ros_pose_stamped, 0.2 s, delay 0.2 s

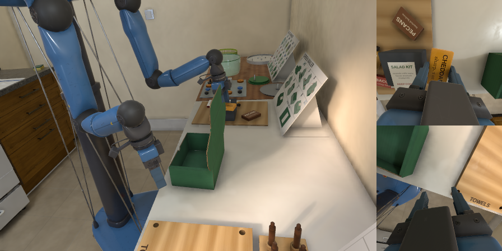R 401 -333 922, 18 2 -98, 66 -74 10, 60. L 486 221 923, 16 -1 -99, -10 -99 -1, 49. Base. Camera 753 -875 1426, -35 81 -47, 94 33 -11
right_pose: {position: {x: 0.4006, y: -0.3326, z: 0.9221}, orientation: {x: 0.930, y: 0.357, z: 0.086, w: 0.023}}
right_gripper: {position: 0.0600}
left_pose: {position: {x: 0.4859, y: 0.2211, z: 0.9234}, orientation: {x: 0.995, y: -0.053, z: 0.081, w: 0.000}}
left_gripper: {position: 0.0491}
base: {forward: 0.0000, left: 0.0000, turn_left: 0.000}

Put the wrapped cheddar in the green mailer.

left_pose: {position: {x: 0.4536, y: 0.1048, z: 0.9220}, orientation: {x: 0.997, y: -0.015, z: 0.082, w: 0.002}}
left_gripper: {position: 0.0408}
base: {forward: 0.0000, left: 0.0001, turn_left: 0.000}
